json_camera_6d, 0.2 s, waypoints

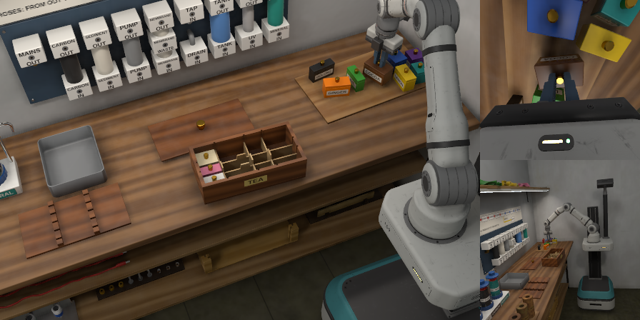R 463 -326 2003, 3 63 78, 68 56 -47, 14. Base. Camera 1463, -3 -62 -78
{"arm": {"position": [0.463, -0.326, 2.003], "rotation": [0.734, -0.541, 0.410, 0.679, 0.560, -0.475], "gripper": 0.014}, "base": [0.000, 0.000, 0.000]}

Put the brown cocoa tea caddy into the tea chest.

{"arm": {"position": [0.461, -0.350, 1.971], "rotation": [0.734, -0.542, 0.409, 0.679, 0.561, -0.474], "gripper": 0.007}, "base": [0.000, 0.000, 0.000]}
